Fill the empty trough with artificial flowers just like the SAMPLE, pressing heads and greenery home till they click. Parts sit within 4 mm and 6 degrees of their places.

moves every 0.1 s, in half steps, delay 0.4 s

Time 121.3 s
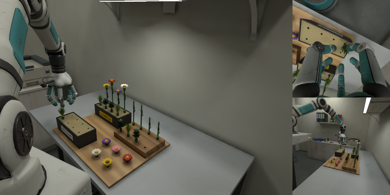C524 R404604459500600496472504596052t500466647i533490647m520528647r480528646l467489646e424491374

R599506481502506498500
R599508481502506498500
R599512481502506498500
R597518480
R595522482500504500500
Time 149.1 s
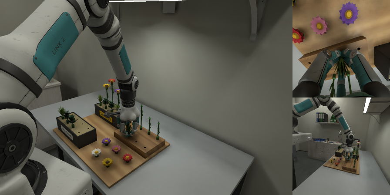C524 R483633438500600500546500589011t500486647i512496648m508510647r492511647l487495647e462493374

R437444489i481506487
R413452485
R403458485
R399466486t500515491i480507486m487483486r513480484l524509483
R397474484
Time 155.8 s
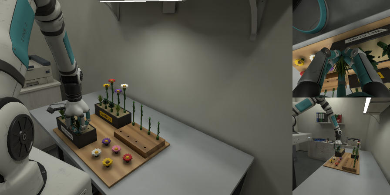C524 R428625431501600500546500589014t500484646i515494646m509512645r492512646l486495646e434483368

Ri499501500
Rt500499500
R500490498t500494500i503499500m502503500r497503500l496499500
R500474498t500490500i507498500m504506500r495506500l493498500
R503448496t500491500i509497500m506508500r494508500l491497500
R503422496
R510416490500498500500
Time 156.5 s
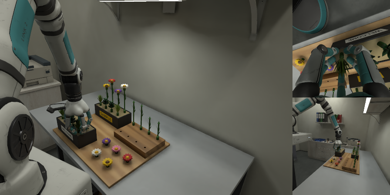C524 R428625431501600500546500589032t500476646i523492646m514519646r486520646l477492646e434482368

R522424479500496500500
R536446466500494500500
R553470450500492502500
R565496440498490502500
R570518435498490500500
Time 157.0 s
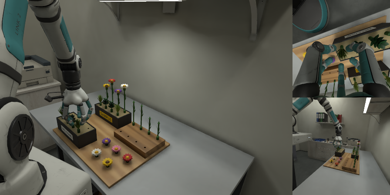C524 R429610430501600500546499589052t500466646i532490646m520527646r480527646l468489646e435474359

R570536435500490498500
R568546437500488500500
R564554438500488500500
R561560442500490500500
R556564447500492500500
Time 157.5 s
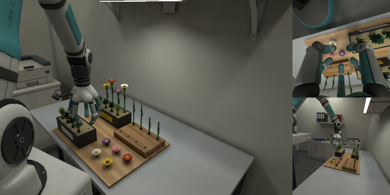C524 R443605417500600500538500592053t500465646i532489646m520528647r480528646l468489646e442467348

R548566456500494498500
R534560465500494498500
R520546481
R508530491
R503518494
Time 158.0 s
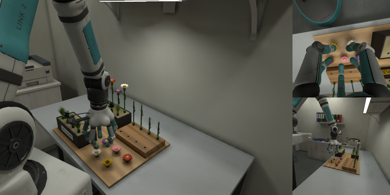C524 R461620402499600500529500596053t500465646i532489646m520528647r480528646l468489646e450470351

R501508496
R500502498
hold
hold
hold
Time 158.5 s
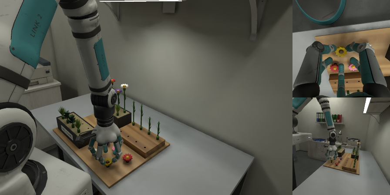C524 R466632397500600500526500596053t500465646i532489646m520528647r480528646l468489646e455476359

hold
R500514498t500503500i497501500m498497500r502498500l502501500
R500528498t500504500i496501500m497496500r503496500l504502500
R500524498t500504500i496501500
R501514496t500504500i496501500m497496500r503496500l504501500
Rt500504500i496502500m497496500r503496500l504501500
Rt500504500i496502500m497496500r503496500l504501500
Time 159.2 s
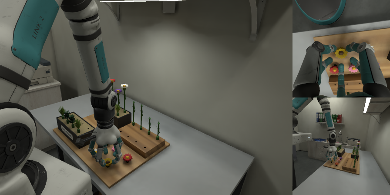C524 R466635397500600500527500596051t500467646i531490646m520527647r480527646l468489646e455477360

Rt500504500i495502500m497496500r503496500l504501500
Rt500504500i495501500m497496500r503496500l504501500
Rt500499500i495501500m499500500r500499500l504501500
Rt500501500i498500499m498498499r501498499l501501500
Rt500507497i490503495m493491495r506491495l509503496
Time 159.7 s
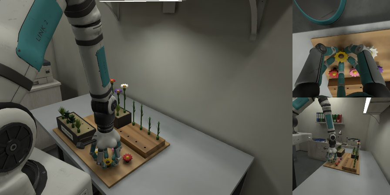C524 R466638397500600500527500596037t500473646i526492647m516521647r485521647l474491646e456480363

Rt500514494i482506490m488484490r512484490l517506491
Rt500517492i478507487m486481487r515481487l522507487
Rt500516492
R502490498i481506489r513483488
R502474498l519506489
R510456504i483506490m486483488l518505490
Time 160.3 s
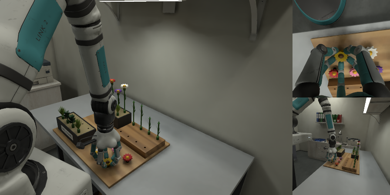C524 R466638397500600500527500596033t500475646i522493646m514519646r486519646l477492646e456480363

R526440515
R544432528
R561430537
R569432545
R573436547
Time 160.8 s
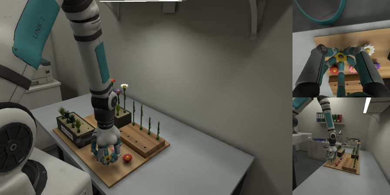C524 R466633397500600500527500596030t500476646i519493645m514518646r487517645l479493645e456476359

R575438548t500515492i485506491m486483488
R577440550
R578444550
R580448551
R580452551
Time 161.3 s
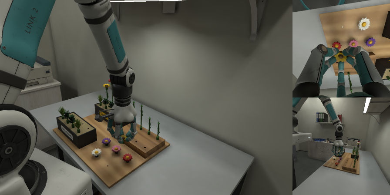C524 R483615408500600500527500596029t500476646i519494645m514518646r487517645l479493645e459471351

R582456553
R575470548
R560488539
R540504525
R519520509
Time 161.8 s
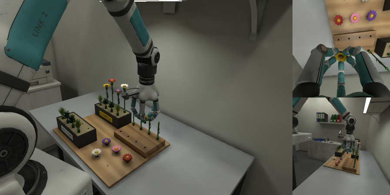C524 R504600423500600500526500596029t500476646i519494645m513518646r487517645l479493645e466474352

R504524501i486505492m485483488r511484490
R500518498
R500510498
hold
hold
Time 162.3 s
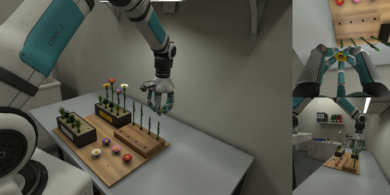C524 R518598433500600500526500596029t500476646i519494645m513518646r487517645l479493645e473482358

hold
hold
Rr513483488l519505489
hold
hold
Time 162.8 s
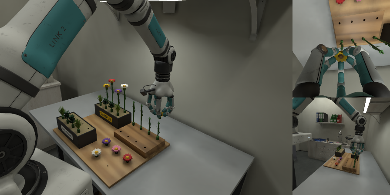C524 R518601433500600500527500596030t500476646i519494645m513519646r486518646l478493645e473483359

R498506500498500500500
R496514501t500511495i490504495m489488492r510488492l514504493
R498514502
R500512500
R500510498i488504494
R499510496
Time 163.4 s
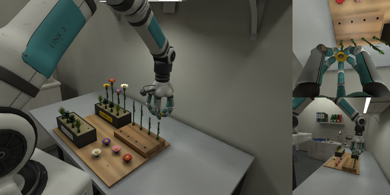C524 R518602433500600499527501596032t500475646i521493646m513519646r485519646l477492646e473483360

R499512496
R499516496
R499520496t500513493i485504493m488486490r512485490l516505491
R499522496t500515493i483505492m487484489r514483489l519506491
Rt500516491i481506490m485482487r515482487l521506488
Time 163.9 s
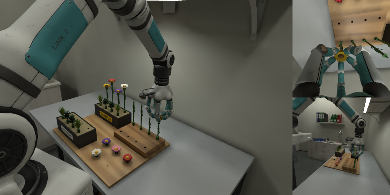C524 R518606433500600499527501596032t500475646i522493646m514519646r485519646l477492646e474485361

R499514494t500515493i479506489m487482488r514482488l521507489
hold
hold
R499498496
R499480496
R499456496
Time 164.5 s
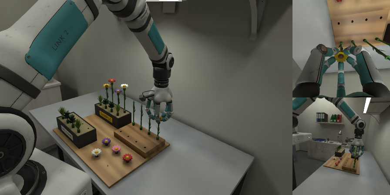C524 R518608433501600500527500596032t500475646i522493646m514519646r485519646l477493646e474486362

R497438495
R480442500
R460452507
R436458515500498500500
R416460518t500515492i480507488l521506489
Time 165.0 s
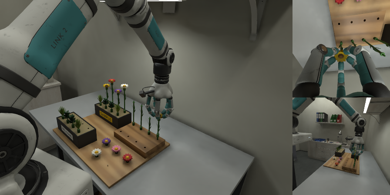C524 R517602433500600499527501596032t500475646i522493646m514519646r485519646l477493646e473484360

R405464520
R403466520
R403470520500498502500
R403474522
R402476523500498500500
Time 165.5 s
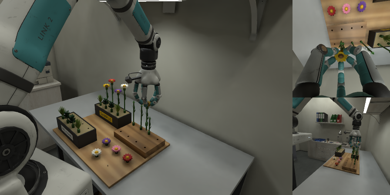C524 R501589437501600500526500597032t500475646i522493646m514519646r485519646l477493646e465477356

R403476522500498500500
R403478522502498502500
R402480523502498502500
R402482525
R402484525500498500500
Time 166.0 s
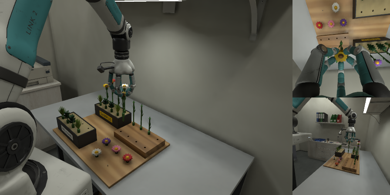C524 R474582443501600499524501597032t500475646i522493646m514519646r485519646l477493646e453473355

R402486525m486483488l521505488
R402488525502498502500
R404492528502498502500
R403494530
R403500532500498500500
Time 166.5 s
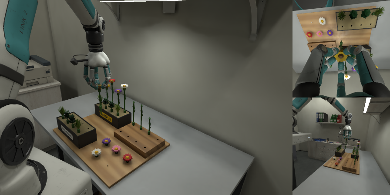C524 R449578450501600499523500597032t500475646i522493646m514519646r485519646l477493646e443473357

R407506534
R419518534502498502500
R437528534502498502500
R465532526
R487530516
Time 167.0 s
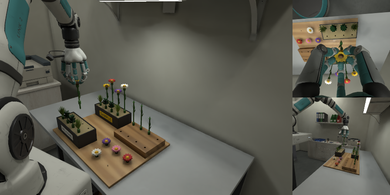C524 R419577460501600499521500598032t500475646i522493646m513519646r485519646l477492646e433479364

R499520504
R502510498
R503504496
hold
hold
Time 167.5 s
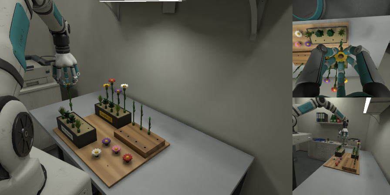C524 R407585467500600500520500598032t500475646i522493646m513519646r485519646l477492646e427488372

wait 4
R500510502
R497520506498500500500
R497524504
R500520500
R501516496
